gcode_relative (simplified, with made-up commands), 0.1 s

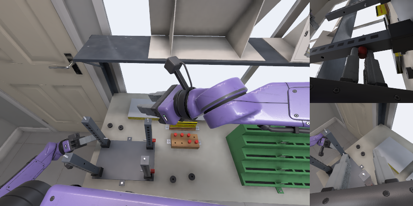R 348 51 365, 41 71 -58, 87 -50 0, 43. L 330 313 94, 36 -92 17, 50 3 -86, 15. Base. Head 6 52. Camera 125 8 650, 62 6 -78, 10 -99 0

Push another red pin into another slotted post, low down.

T2 G91 G1 X0.0 Y0.0 Z0.0 A0.0 B0.0 C0.0 S29.5
